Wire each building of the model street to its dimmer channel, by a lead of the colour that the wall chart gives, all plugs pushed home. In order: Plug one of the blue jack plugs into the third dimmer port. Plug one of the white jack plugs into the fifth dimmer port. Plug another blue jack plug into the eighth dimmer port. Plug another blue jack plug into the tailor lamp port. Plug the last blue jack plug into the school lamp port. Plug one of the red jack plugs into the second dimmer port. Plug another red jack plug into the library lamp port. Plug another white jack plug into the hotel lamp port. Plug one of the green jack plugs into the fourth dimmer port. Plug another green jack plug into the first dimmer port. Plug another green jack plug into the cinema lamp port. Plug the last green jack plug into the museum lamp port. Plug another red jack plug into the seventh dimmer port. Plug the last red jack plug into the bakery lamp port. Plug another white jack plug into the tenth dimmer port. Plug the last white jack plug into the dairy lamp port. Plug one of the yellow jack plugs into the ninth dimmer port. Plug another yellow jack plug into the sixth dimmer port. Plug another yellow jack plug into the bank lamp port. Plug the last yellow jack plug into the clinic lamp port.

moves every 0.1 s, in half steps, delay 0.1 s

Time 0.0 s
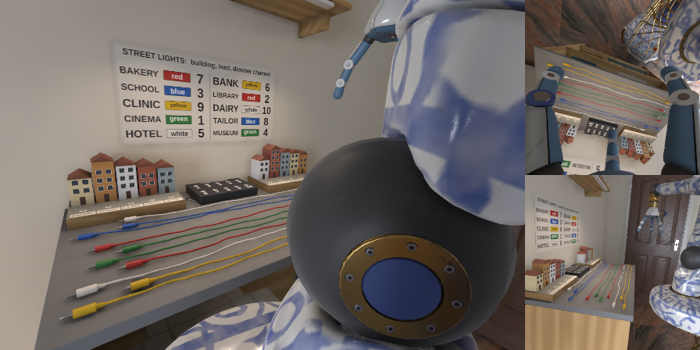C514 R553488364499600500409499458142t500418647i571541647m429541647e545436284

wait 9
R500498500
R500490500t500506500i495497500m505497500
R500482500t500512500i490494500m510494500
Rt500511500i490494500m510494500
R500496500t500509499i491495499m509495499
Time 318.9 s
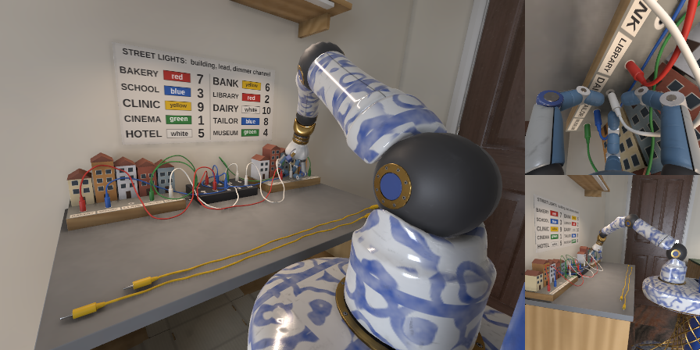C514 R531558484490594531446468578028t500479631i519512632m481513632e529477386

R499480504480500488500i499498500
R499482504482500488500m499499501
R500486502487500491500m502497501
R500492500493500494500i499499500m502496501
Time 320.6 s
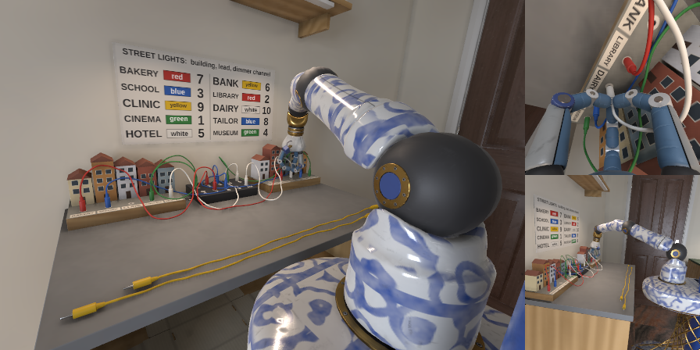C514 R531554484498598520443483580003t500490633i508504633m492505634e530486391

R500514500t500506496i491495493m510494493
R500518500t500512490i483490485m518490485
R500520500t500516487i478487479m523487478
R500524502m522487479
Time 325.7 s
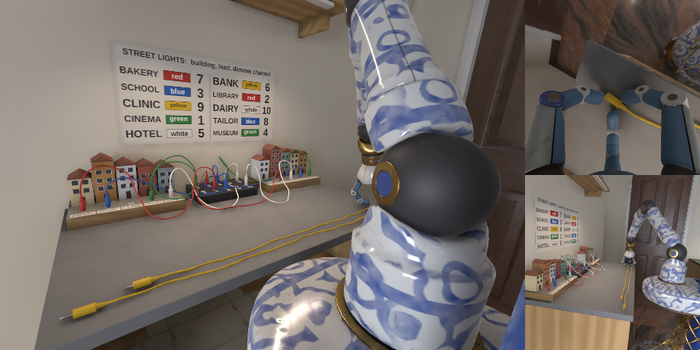C514 R592568429526595514417530454029t500478633i519511633m480511633e545453369

R500512500
hold
R500502498500502500500
Rm501500500
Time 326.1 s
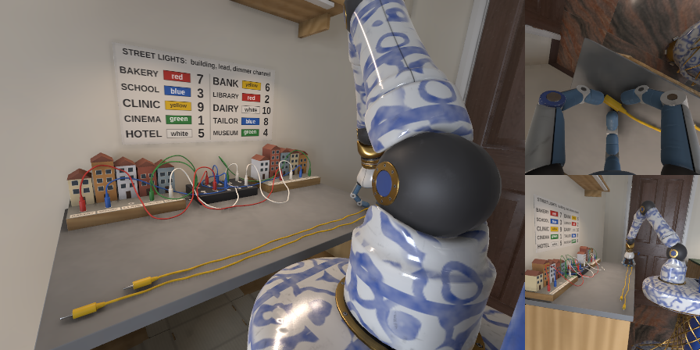C514 R592569429526595514416530454028t500478633i519510632m480511632e545453370

Ri500501500
hold
hold
Rm500501501
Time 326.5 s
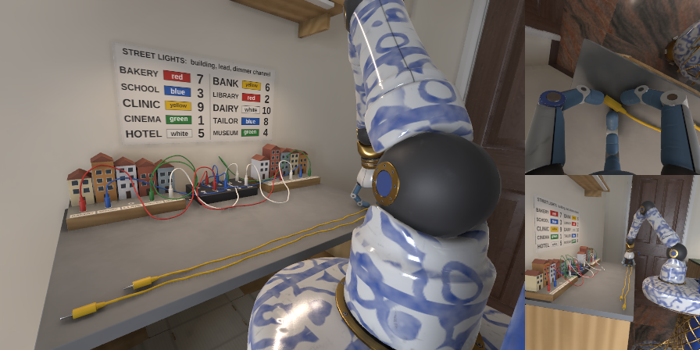C514 R592569429526595514416530454027t500478633i519510632m481510632e545453370

Rt500505500i496498501m504498501
R500502500
Ri496498500m504498500
Rt500498500i495498500m505498500
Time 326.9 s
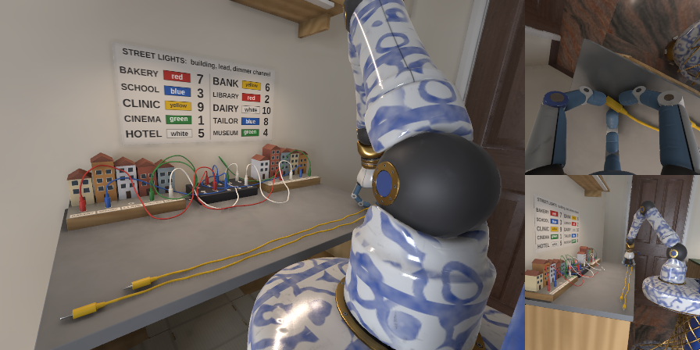C514 R592569429526595514416530454020t500482633i516509633m484509633e545453370

Ri495498500m505498500
Ri496498500
R502502500t500501500i499500500m501500500
Rt500507496i492496494m508496494
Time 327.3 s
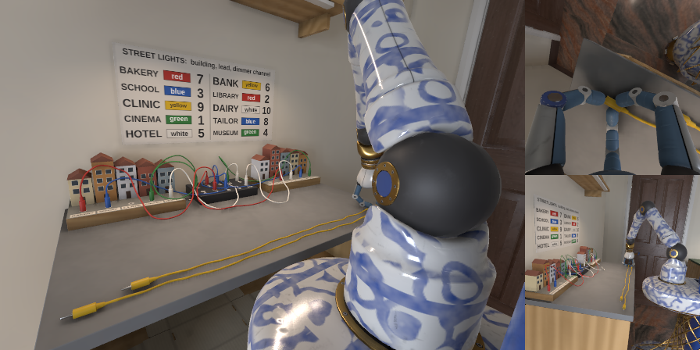C514 R592569429526595514416530454016t500480633i512507633m488507633e545454370

R502498500t500513493i485492488m515492488
R500492500t500516490i480489482m520489482
R496480497t500513492
R493470494i481491484
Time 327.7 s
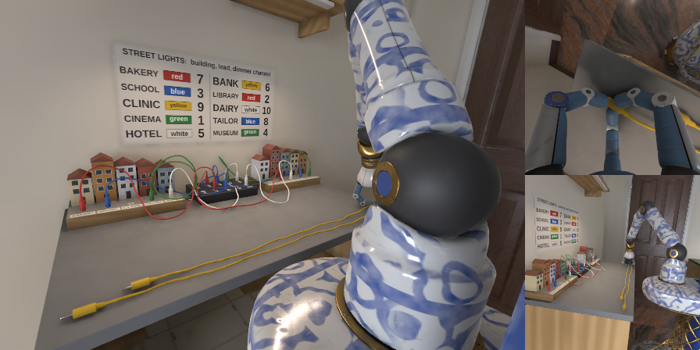C514 R592568429526595514416530454010t500485631i511504631m489506631e545453369

R489468492
R484468491
R482472488
R486480489
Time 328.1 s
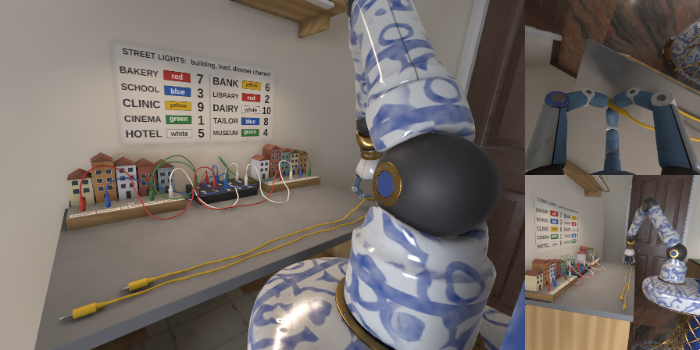C514 R589561427526595514416530454010t500485631i511504631m489506631e543448363

R491490494
Ri480493483
hold
hold
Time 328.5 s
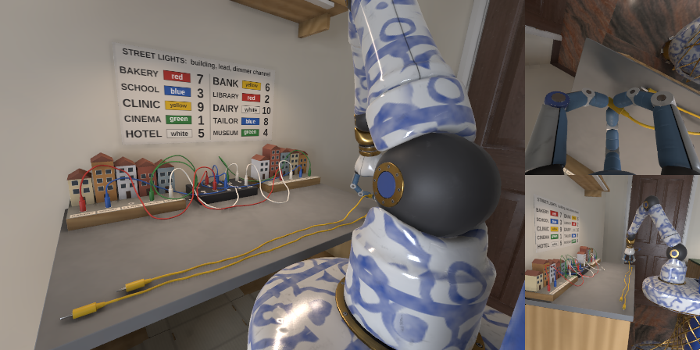C514 R588560426526595514416530454010t500485631i511504631m489506631e542448362

Rt500507506i484495487m514492489
hold
Rt500507505
Rt500506501m516494488
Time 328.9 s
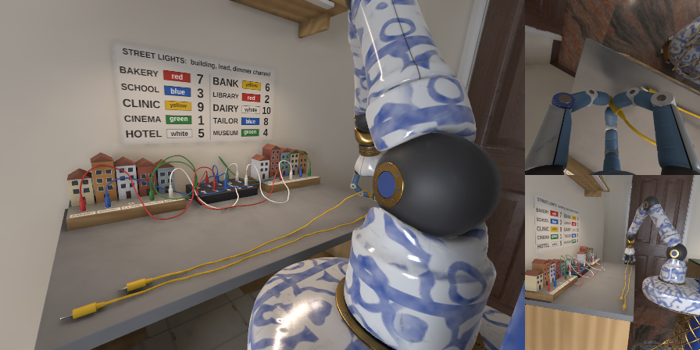C514 R588560426526595514416530454008t500488638i511504631m488504632e542448362

Rt500507501
Ri484495488m516495489
hold
hold
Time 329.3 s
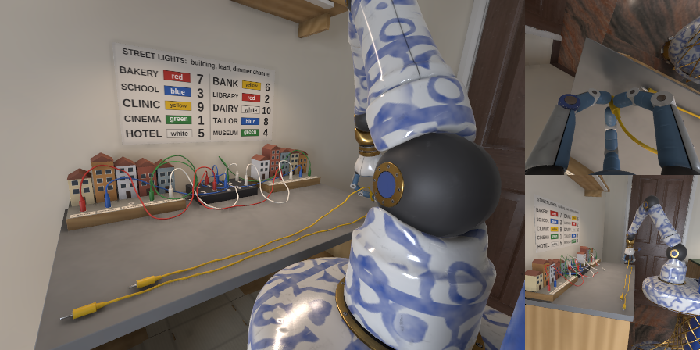C514 R588560426526595514416530454008t500489641i511504631m487504632e542448362

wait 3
R489492502500502502500
R474480505499504504500
R453464511500508508500
R433448517500512512500
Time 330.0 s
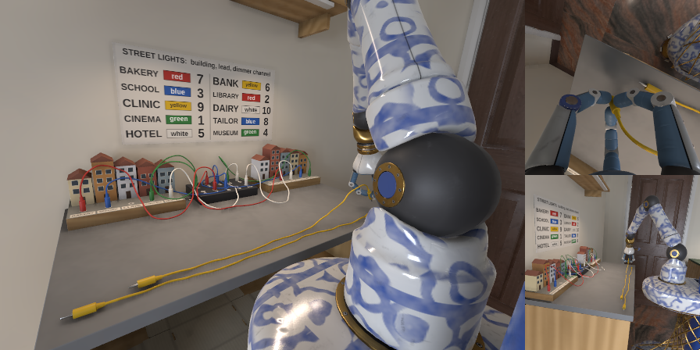C514 R586558427525596514415529455007t500489642i511504632m487505632e542447361

R414438521499514516500
R401434523499516516500
R393440525498518518500
R388450526498520520500
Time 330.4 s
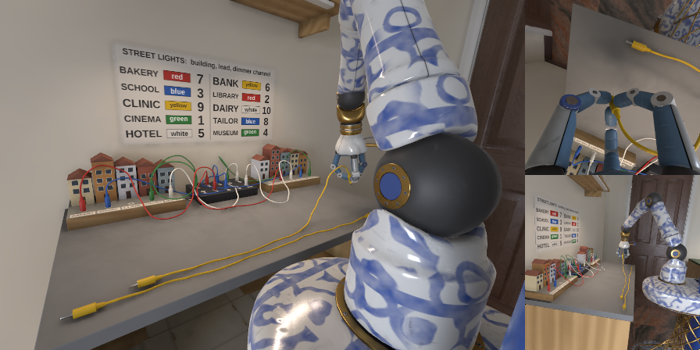C514 R568546431517598511409520464007t500489642i511504632m487505632e538444356

R386462528498520520500
R382472529498520520500e469512512
R378486528496520520500
R376494530496520522500
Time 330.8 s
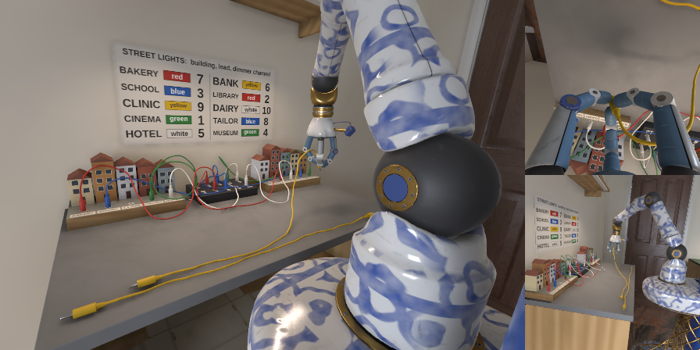C514 R543537437505599509403507478007t500490642i511504632m487505632e532445356

R377498530496520522500
R380500528494520519500
R378500528494520519500
R376502530494520521500
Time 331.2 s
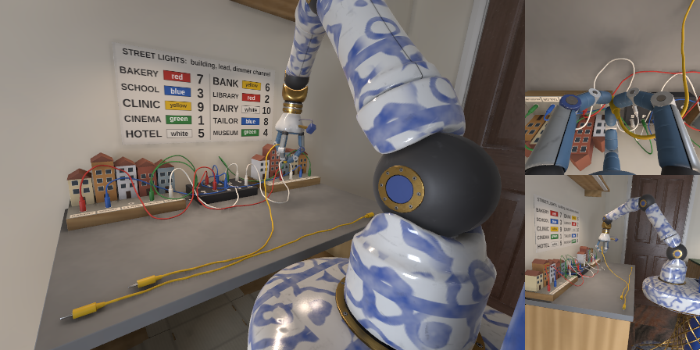C514 R517536443493600505400493493007t500490642i511504632m487505632e525450362

R377504530494520521500
R382510529494520519500
R403534523494518517500
R429560516495514515500
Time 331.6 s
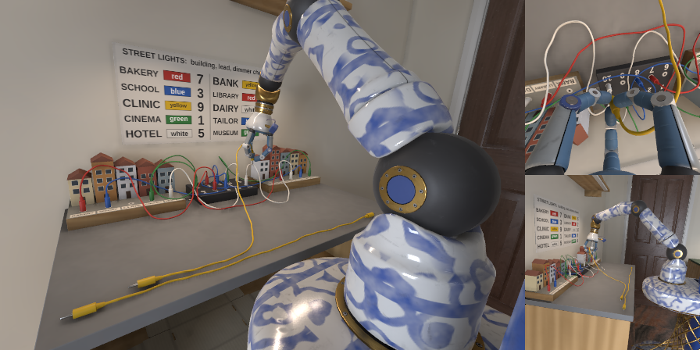C514 R490537449480598502402480508007t500489642i511504632m487505632e518459369

R463566511496510511500e483534523
R487560505
R500540502501502504500
R502522500
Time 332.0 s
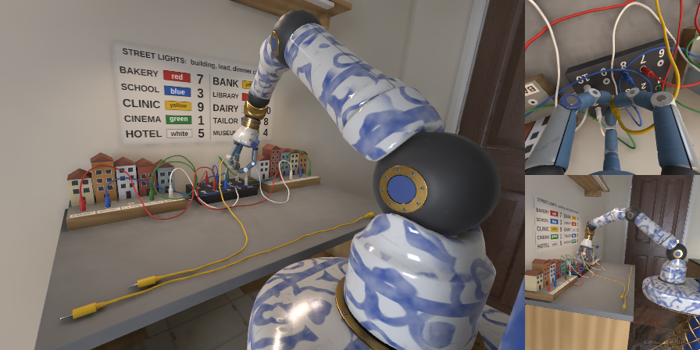C514 R480550451473596500405474517007t500489642i511504632m487505632e514467375

hold
hold
hold
R502500500
hold
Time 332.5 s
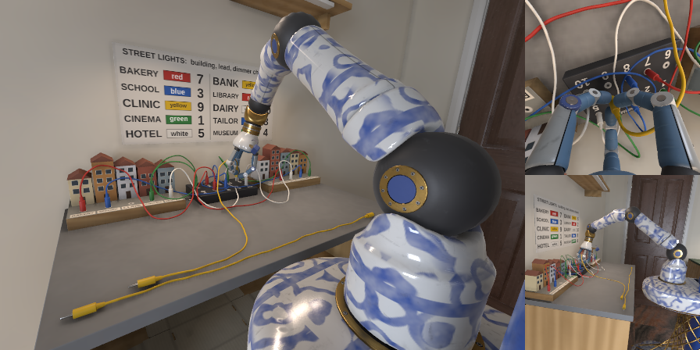C514 R480552451472596500405472517007t500489642i511504632m487505632e515467375

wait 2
R500502498
R501506494
R502512488502500500500
R505516487504502501500
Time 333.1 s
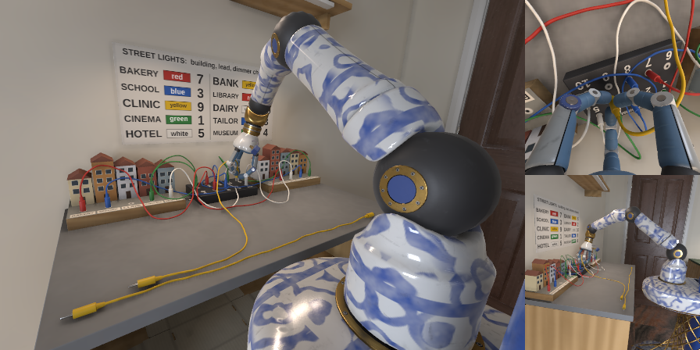C514 R481553450472596500405472517007t500489642i511504632m487505632e515467374

R501516494
R497512504
R494510507
R497508505
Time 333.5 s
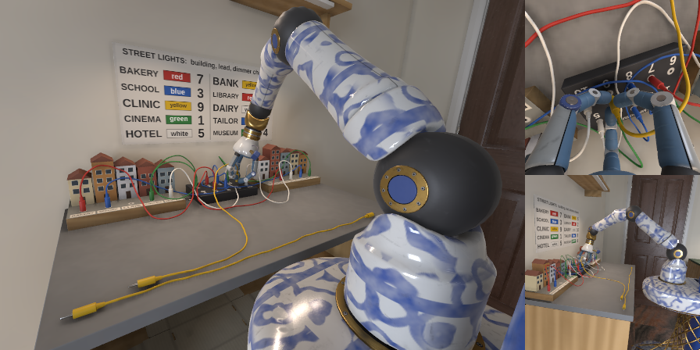C514 R481556449472596502406472517007t500489642i511504632m487505632e514467374

R499508504
R500508502
R500510500
R500512500
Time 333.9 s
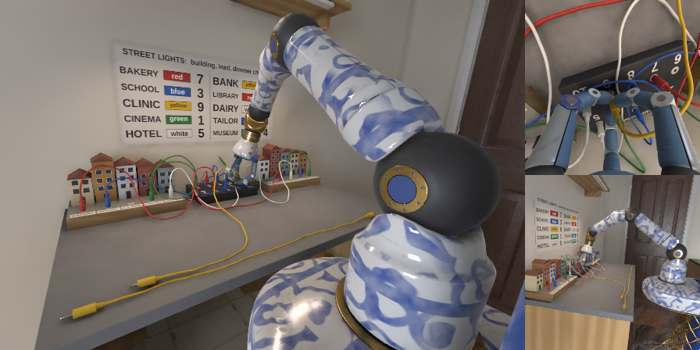C514 R480558450472596502406472517007t500489642i511504632m487505632e514467375

R500512500
R500512500
hold
hold
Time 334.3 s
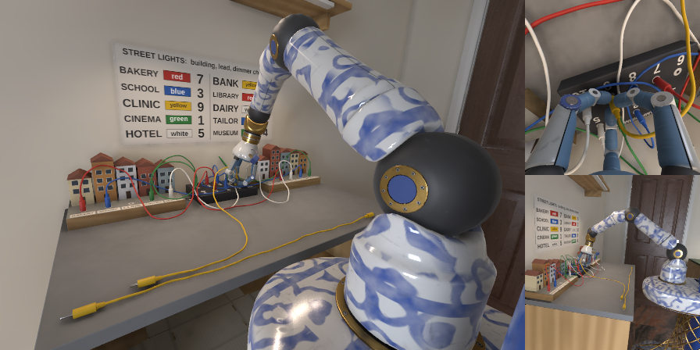C514 R480559450472596502406472517008t500490642i511504632m487505632e514468375

hold
R500502500t500503499i491497495m509497495
R500498500t500501500i499500500m501500500
Rt500499500i501500500m499500500
R498498500500500498500t500498500i501501500m499501500
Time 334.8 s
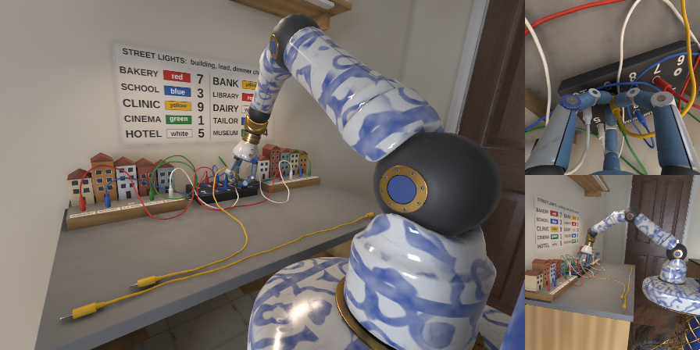C514 R480559450472596502406472517008t500489642i511505632m487505633e514468375

R498494500502500492500t500497499i502501499m498501499
R498488500505500487500t500497499i502502499m498502499
R496482501508502479500t500492496i507505500m493505500
R494478501510502473500t500490494i509507500m492507500
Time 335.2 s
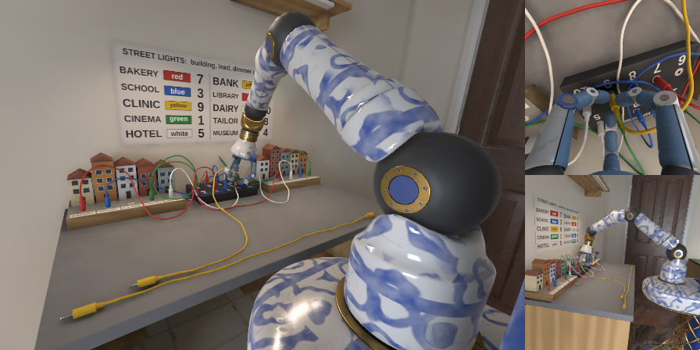C514 R480557450481598506403480517017t500485640i514507632m483507632e510467372

R494482501509502475500t500493494i507505501m495505500
R496486501508502481500t500498496i502502501m499502500
R500492502t500501497i499500500m502500500
R500496500501500496500i497499500m503499500
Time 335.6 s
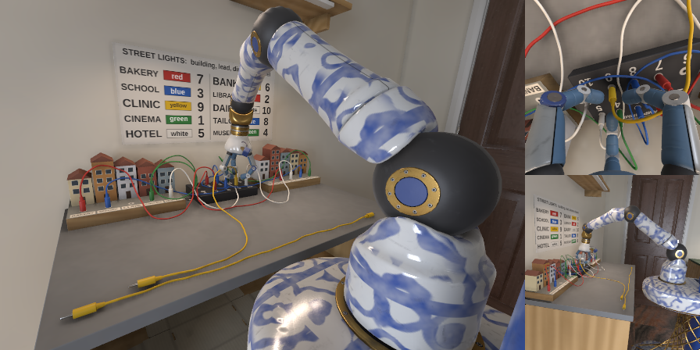C514 R480554450494599511402492517030t500478634i520511632m479512632e505468369

Rt500501499m503499500
hold
Rt500502499i498499500m502499500
Rt500504500i496498500m504498500
R500502500t500504500m504498500
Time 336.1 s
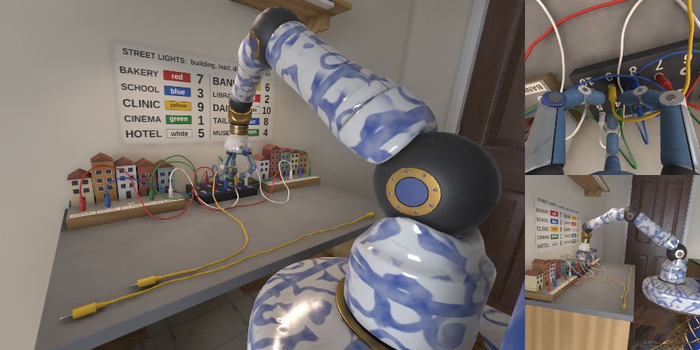C514 R480554451495599511402493517024t500480632i517510632m482510632e505468369

Rt500504500i496498500m504498500
Rt500504500i496498500m504497500
R500500500t500504500i496498500m504497500
R500502500t500504500i496498500m504497500
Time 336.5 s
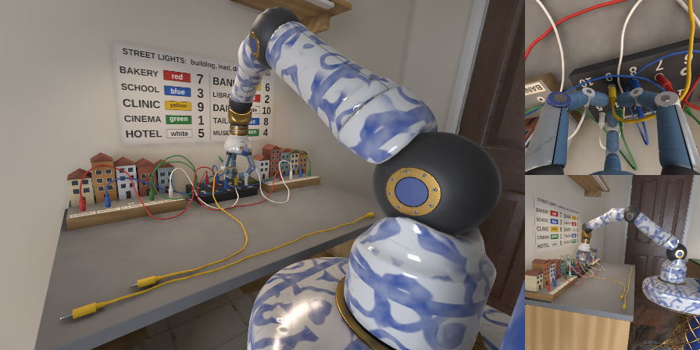C514 R480554451495599510402493517013t500486633i513508632m487507632e505468369

Rt500504500i496497500m504498500
R500504500t500504500i496497500m504498500
R500508500t500505500i496497500m504498500
R500510500t500502500i500500501m501500500
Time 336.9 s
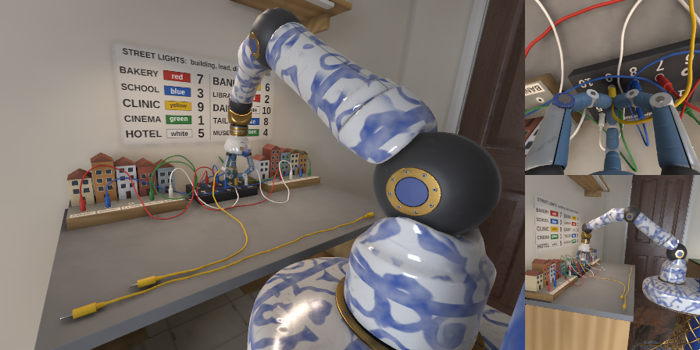C514 R480555451495599511402493517003t500491633i508505633m491505633e505468369

R500514500t500506496i492495494m508495494
R500520500t500511491i484491486m516490486
R500522500t500516488i479487480m521487480
R500524500
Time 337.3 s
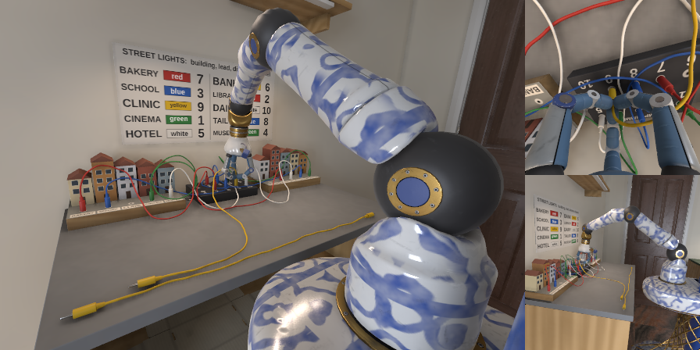C514 R480556450495599511402493517002t500491632i508505632m492505632e505468369

R500520502
hold
hold
R500510502t500513490i482488483m518489483
R500506500t500503496i492495492m507495492
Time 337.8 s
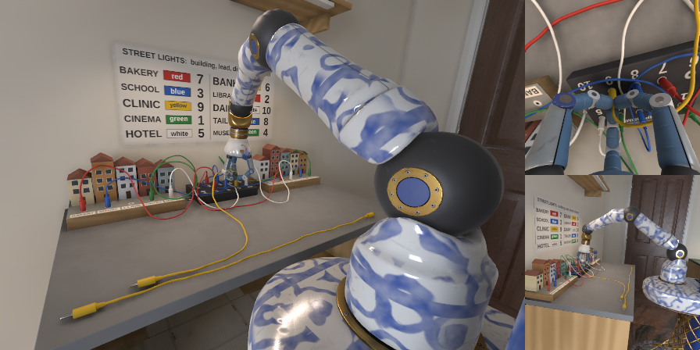C514 R480556450495599511402493517002t500492632i508506632m492505632e505469370

R500502500t500491500i506503499m494503499
R500498500t500487502i511506501m489506501
R500490500t500486502i513507502m488508502
R500482500t500493501i508505502m492505502
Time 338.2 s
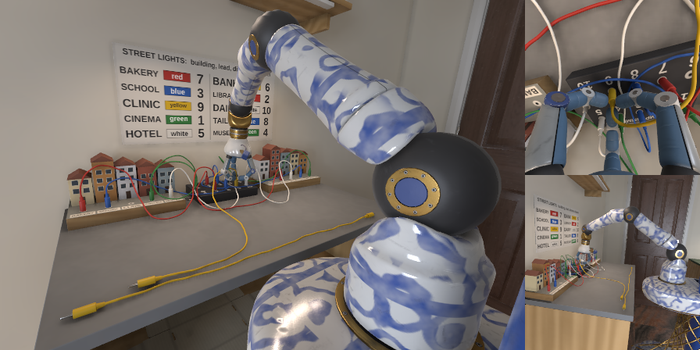C514 R480556450495599510402493517018t500482632i514508631m486508632e505469370

R500476500502502500500i503502501
R500464500500504500500m499500500
R500438500500506502500t500501500
R499414494498510502500m501500500
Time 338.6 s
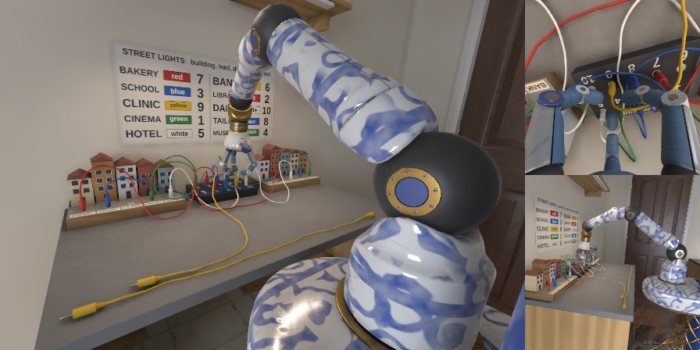C514 R480550450495599511402493519029t500477633i520512633m480511633e505467368

R491412463495526505500i499499500e499464463
R480428430493542507500
R472458398490554508500
R469486381488560510500
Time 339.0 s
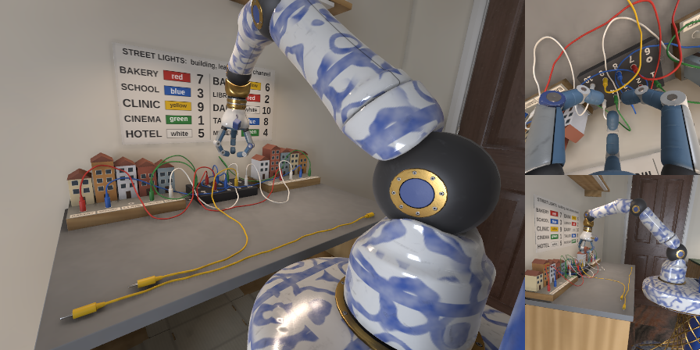C514 R477533440493599509409490541028t500478633i519511633m481511633e506459360

R467498375486562509500
R467500375484562509500
R467502375482562507500
R467502375482564507500
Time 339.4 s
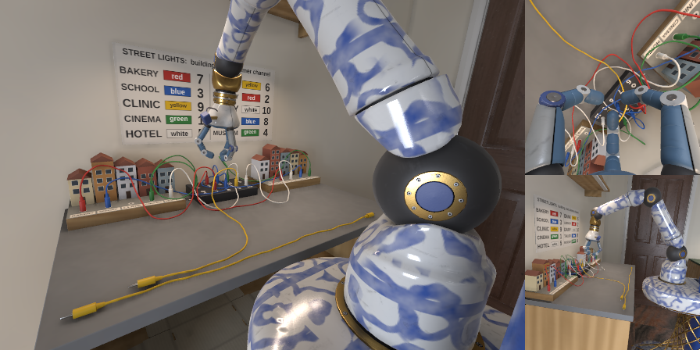C514 R470532414489599504438490578027t500478633i519511633m481511633e507447342

R467502375482564507500
R467500371483564505500
R467502373481562504500
R467506375481562504500
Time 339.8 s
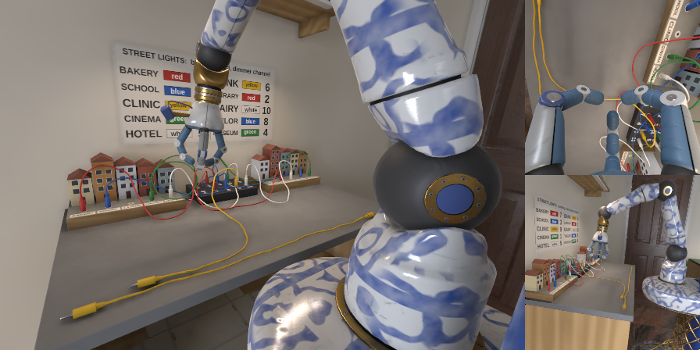C514 R463532387485599499480498598027t500478633i519511633m481511633e513440327

R468512377479560502500e528486455
R468522375479560502500
R466534379480560500500
R469544383480560500500
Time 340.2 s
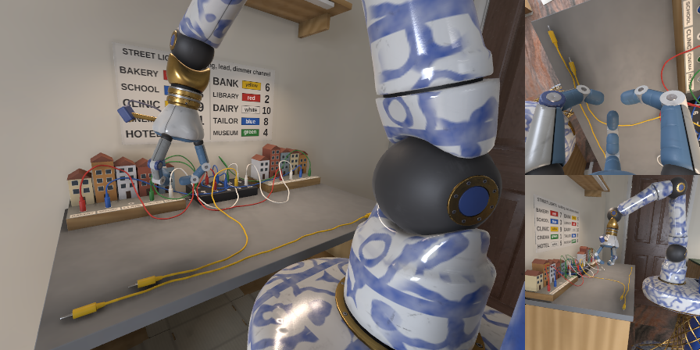C514 R455536360481598493525512596027t500478633i519511633m481511633e520436318

R470556390480556500500
R471564392480554500500
R475564401482550498500
R478558410484546499500
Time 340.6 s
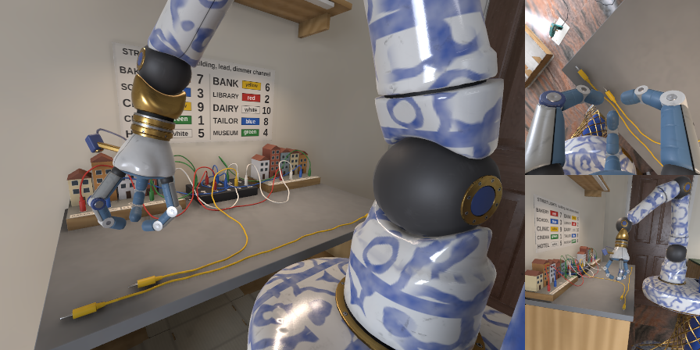C514 R449548337479597487561524575027t500478633i519511633m481511633e518437312

R482548429486536499500
R487536446488528500500
R492522468492516500500
R495512483496508501500
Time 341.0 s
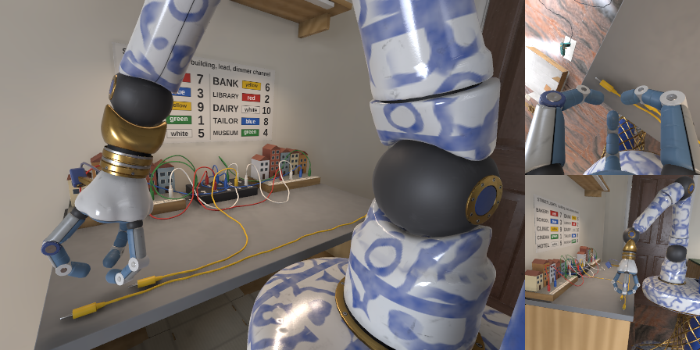C514 R445558322476596484579529555027t500478633i519511633m481511633e511440307

hold
hold
R500498500500500500500
hold
